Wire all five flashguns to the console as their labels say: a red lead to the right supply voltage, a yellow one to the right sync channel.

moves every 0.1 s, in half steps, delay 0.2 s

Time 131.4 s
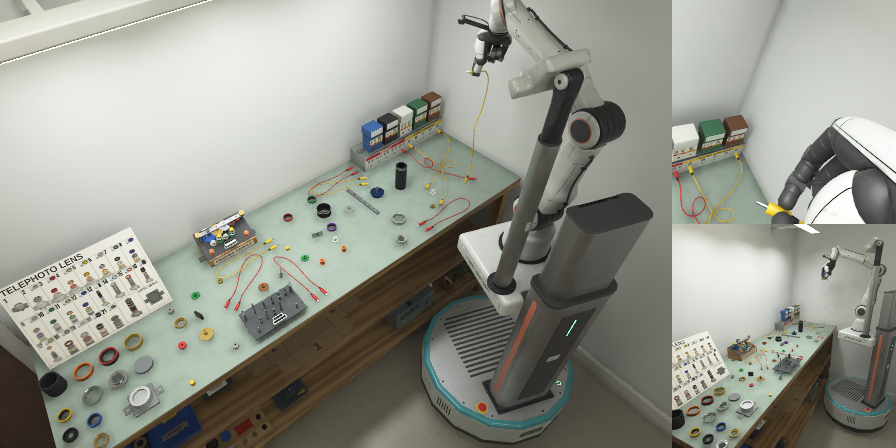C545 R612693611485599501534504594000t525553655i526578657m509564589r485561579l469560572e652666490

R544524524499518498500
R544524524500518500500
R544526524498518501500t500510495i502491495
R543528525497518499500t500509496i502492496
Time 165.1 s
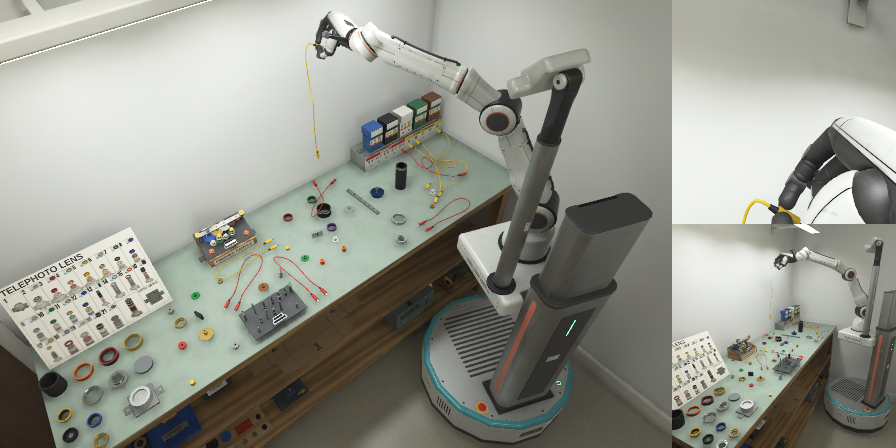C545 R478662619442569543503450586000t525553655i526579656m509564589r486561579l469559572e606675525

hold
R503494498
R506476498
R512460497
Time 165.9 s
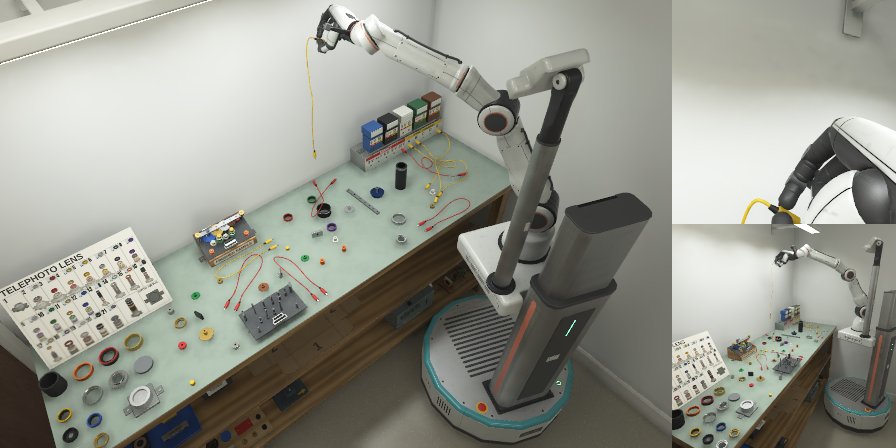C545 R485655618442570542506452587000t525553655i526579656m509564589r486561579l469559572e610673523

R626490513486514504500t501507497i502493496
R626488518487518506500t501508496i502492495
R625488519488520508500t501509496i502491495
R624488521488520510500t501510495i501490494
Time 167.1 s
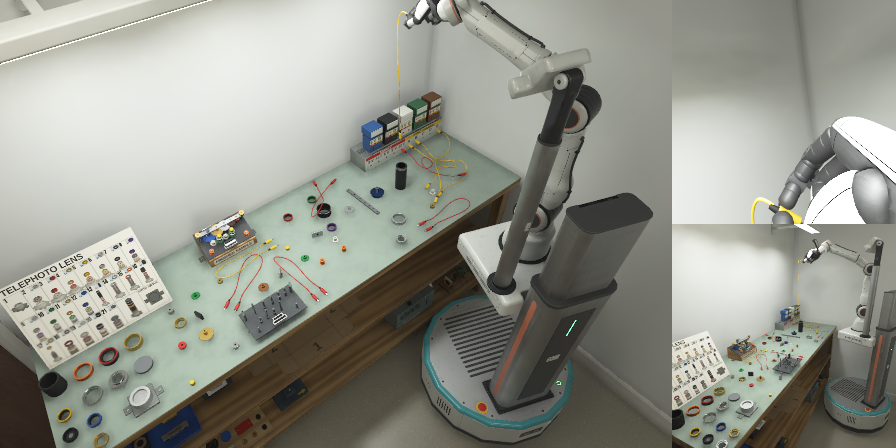C545 R560650634445565552553480582000t525553654i526579656m509564589r486561579l469559572e646664506

R602506567493534514500
R599508571491534515500
R594512574491534515500
R593516576494534516500
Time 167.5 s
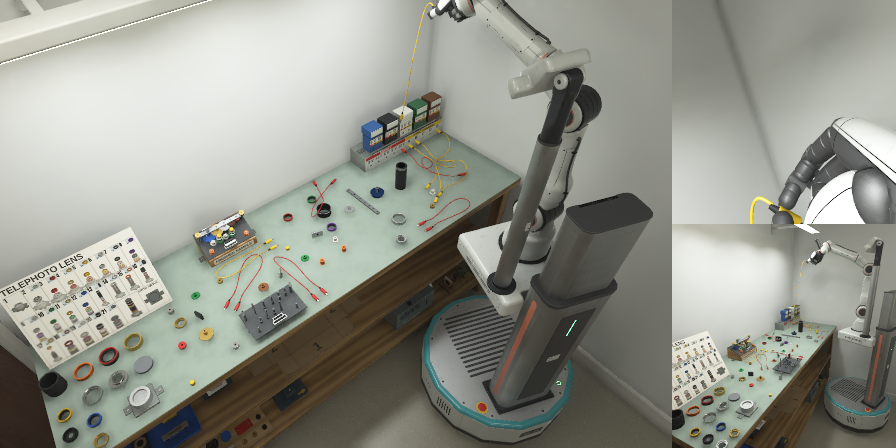C545 R583651648450563560573494568000t525553654i526579656m509564589r486561579l469559572e643664509

R590526575494532516500
R587538574491532515500
R576558568487530513500
R563578559484528513500
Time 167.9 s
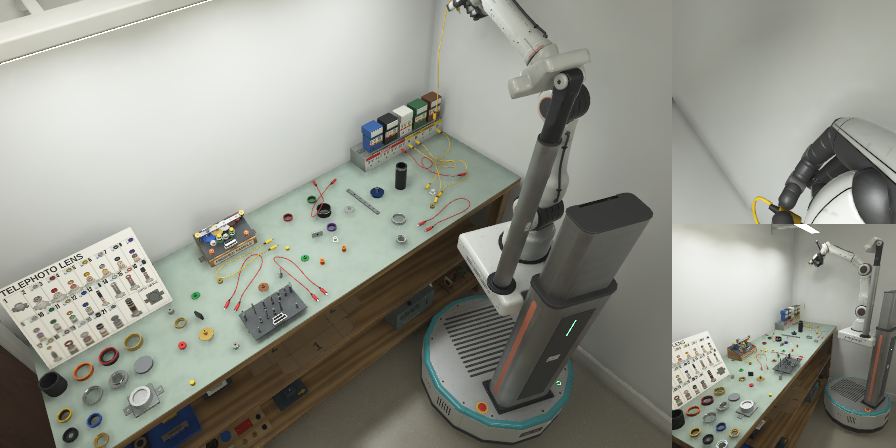C545 R606657666458560567588510547000t525553654i526579656m509564589r486561579l469559572e640665519

R536594541482522512500
R516602521481516510500
R508602502479514509500
R511592488479514509500
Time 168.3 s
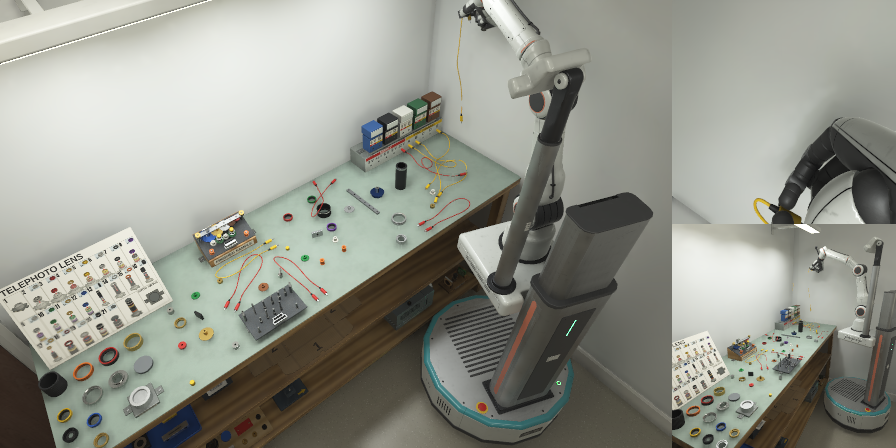C545 R615674675462565566592523531000t525553654i526579656m509564589r486561579l469559572e638667528

R523578473481514508500
R535562458483514507500
R541544449487514506500
R541532449490514507500
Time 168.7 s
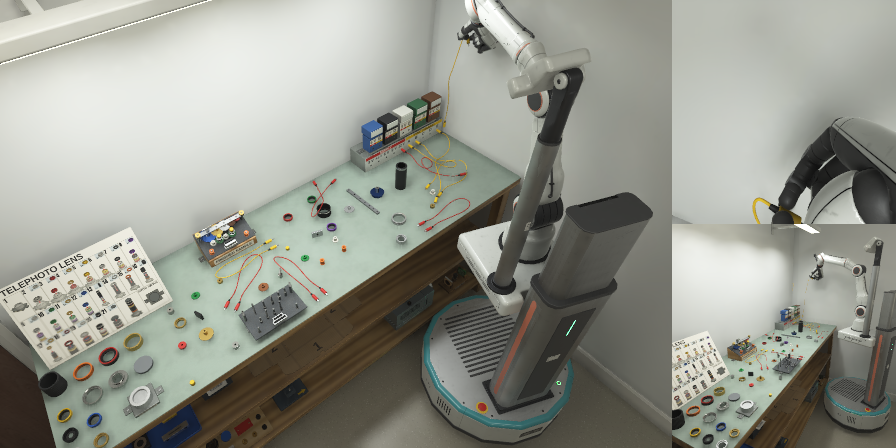C545 R619696670464572560593534516000t525553654i526579656m509564589r486561579l469559572e639666526

R539528453490514507500
R536528457489512505500
R532528462491512504500
R531530463491512504500
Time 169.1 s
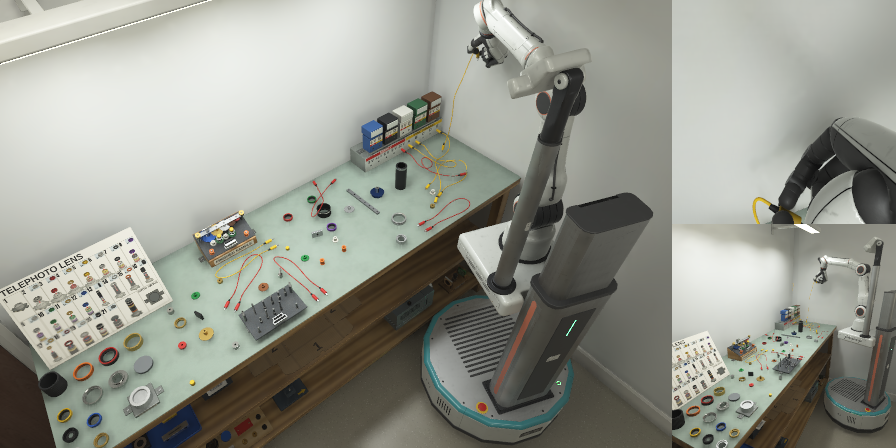C545 R627702661466573559592539505000t525553654i526579656m509564589r486561579l469559572e642665518

R531532463489512505500
R529532467491512504500
R517518479494508502500
Rt501508497i502491495
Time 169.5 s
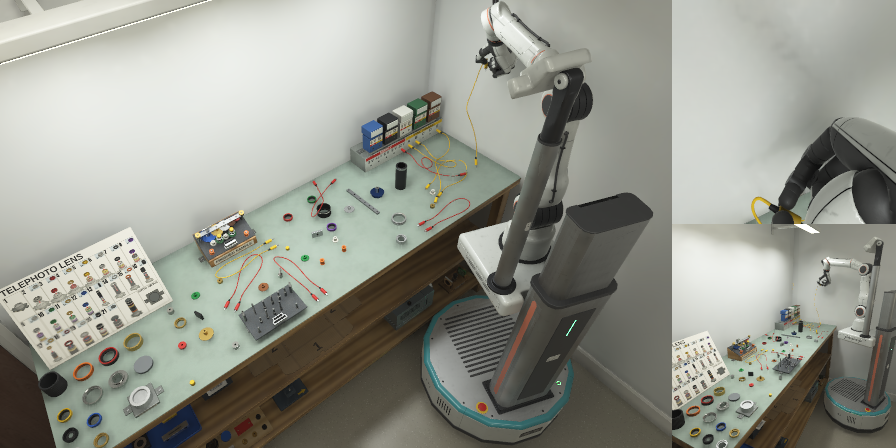C545 R633709653468576557590542494000t525553654i526579656m509564589r486561579l469559572e644664513

R502500499t501509496i502490494
Rt500505498i501493496
Rt500503499i501495498l500500499
hold
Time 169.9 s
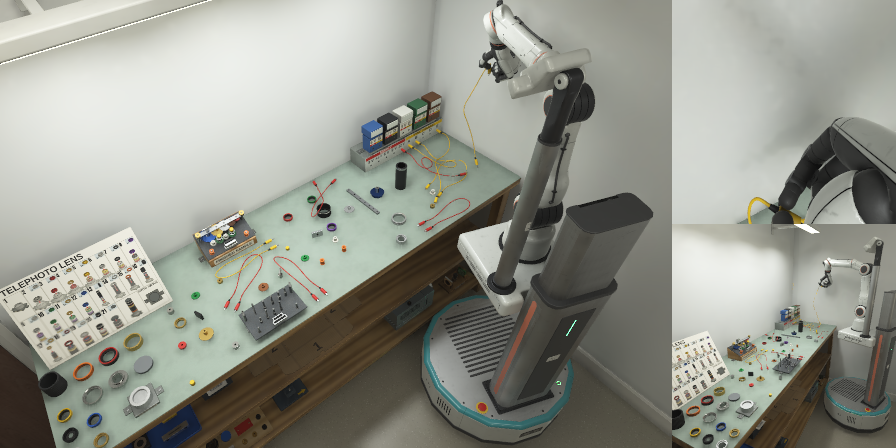C545 R635711651469576557590543491000t525553654i526579656m509564589r486561579l469559572e644664513

R512512485497504502500
R527534468492512505500l501500500
R538556456487518506500
R541576449483522507500i501495497
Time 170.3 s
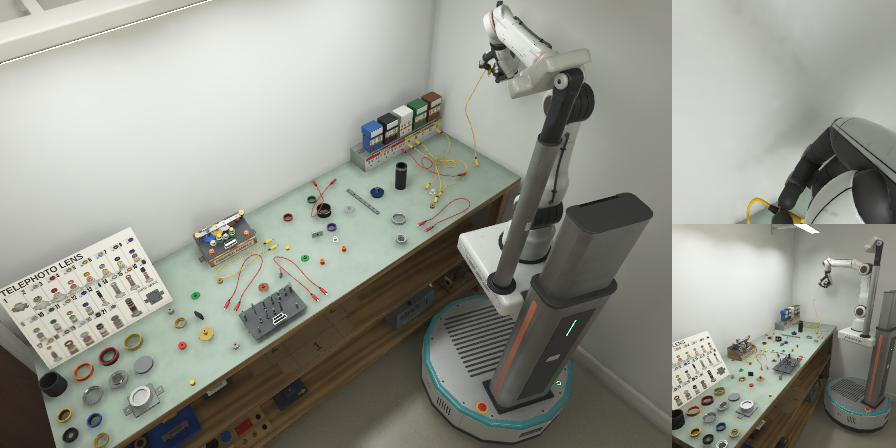C545 R637713649470577556589543488000t525553655i526579656m509564589r486561579l468559572e644664512

R540592452477524508500
R534602461474524508500t500505498
R525610472473522506500t500506497i501493496
R512614482470522505500t501508496i502492495
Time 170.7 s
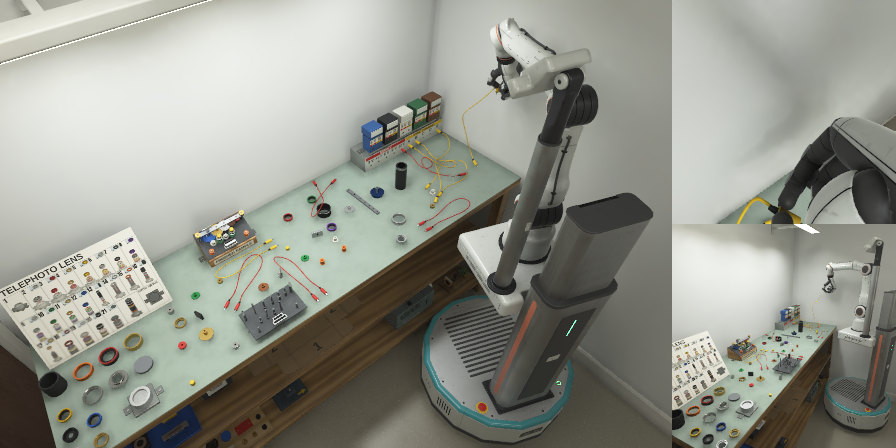C545 R645731638474583550583546468000t525553655i526579656m509564589r486561579l469559572e644664512

R499614484469518504500t501509496i502491495
R485614481469514501500t501510496i502490494
R472610473471512500500
R465606468472508501500t501508496i501491495
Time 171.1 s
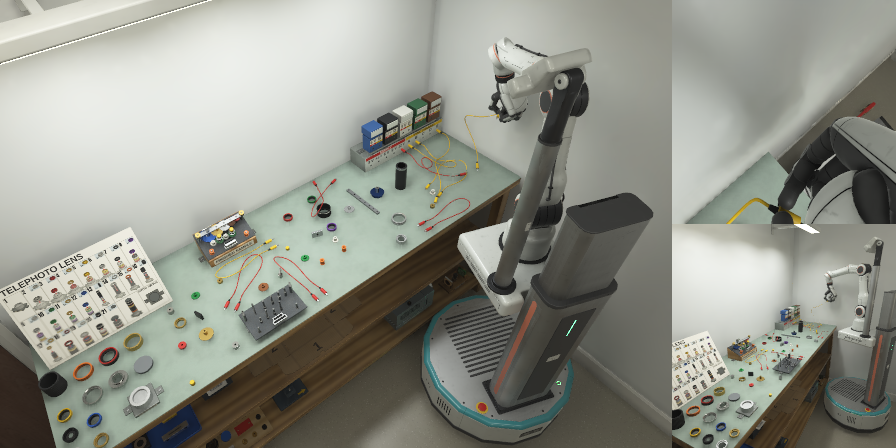C545 R646761633477592532574538444000t525553655i527579656m509564589r486561579l469559572e643666527

R457604464471506500500t501509495i502490494
R453600461473504499500t501510495
R449598459474502498500t501508496i502491495
R446596459473500496500t501509496i501490494
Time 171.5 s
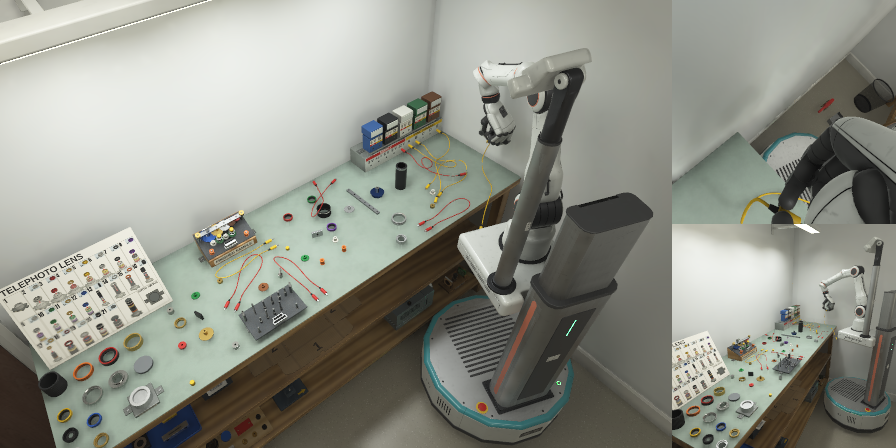C545 R638782625479597515571526434000t525553654i527578656m509564589r486561579l469559572e639671542

R445598457473498496500t501510496
R448598460475498495500i502490494
R454588466480498494500
R462574472483498497500
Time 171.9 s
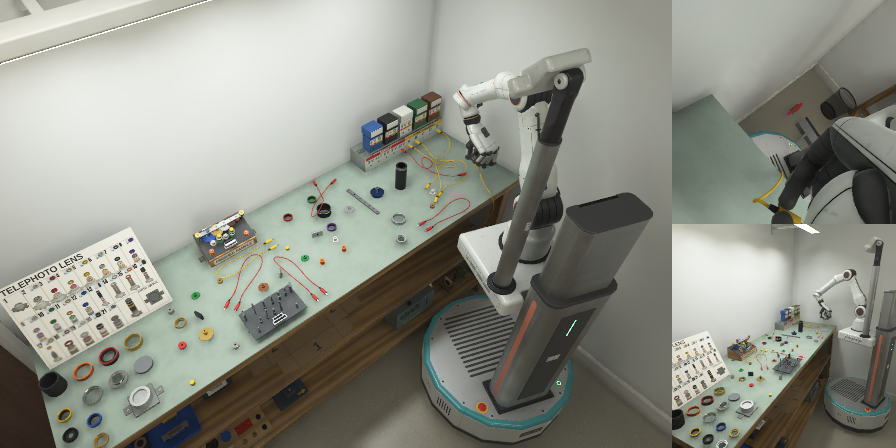C545 R626804616483598495571509431000t525553655i526578656m509564589r486561579l469559572e631681557

R477558479490500499500
R490546488
R498526497501500502500
hold
